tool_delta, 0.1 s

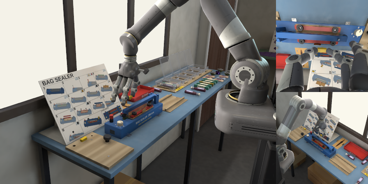R -29 458 1235, 0 100 1, -56 1 -83, 27, tips 0 -26 175, 30 95 176, 0 24 178, -30 95 176. Base. Camera 595, 1 34 94, 100 -3 0

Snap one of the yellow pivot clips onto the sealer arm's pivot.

R506439497501501500485t500508497i500501500m500488496r500501500 B500500500
